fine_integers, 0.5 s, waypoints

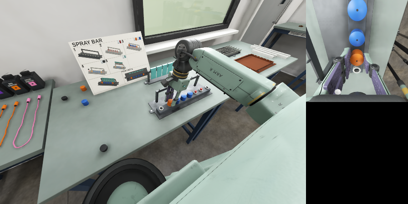R 486 -300 67, 0 13 -99, -100 1 0, 28. Base. Camera 224 -40 454, 58 -33 -74, -50 -87 0
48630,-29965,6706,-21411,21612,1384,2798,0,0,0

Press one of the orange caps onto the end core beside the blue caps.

48619,-29662,5185,-22064,22321,20,1505,5,-3,1
